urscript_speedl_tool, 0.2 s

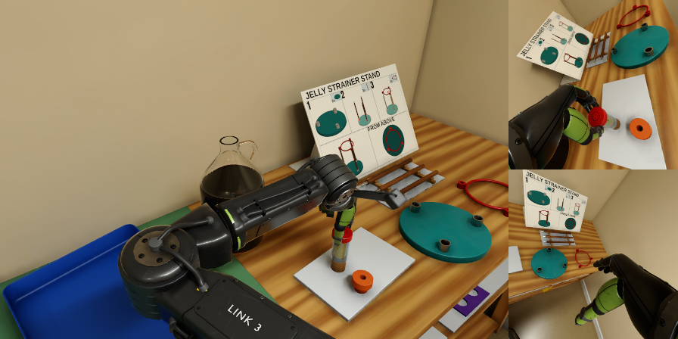R 547 237 505, 0 100 0, 19 0 98, 96, tips 15 -12 123, 21 106 124, 4 106 125, -13 107 122, -28 104 102. L 167 527 590, 0 100 1, -37 1 -93, 32, tips 15 -22 124, 25 -70 125, 6 -68 125, -10 -43 56, -22 -42 51. Base. Camera 639, -1 53 85, 100 3 0

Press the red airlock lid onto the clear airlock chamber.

speedl(in_tool([0.001, 0.003, 0.001, 0.00, 0.00, 0.00]), a=5) # right
rq_move(0) # right
set_thumb([0.000, 0.000, 0.000]) # right
set_index([0.000, 0.000, 0.000]) # right
set_middle([0.000, 0.000, 0.000]) # right
set_ring([0.000, 0.000, 0.000]) # right
set_little([0.000, 0.000, 0.000]) # right
speedl(in_tool([-0.001, -0.008, -0.034, 0.05, 0.02, 0.00]), a=5) # left
rq_move(206) # left
set_thumb([-0.025, 0.154, 0.069]) # left
set_index([0.013, -0.089, 0.037]) # left
set_middle([0.001, -0.067, 0.030]) # left
set_ring([0.000, 0.000, 0.000]) # left
set_little([0.000, 0.000, 0.000]) # left
set_base([0.000, 0.000, 0.00])
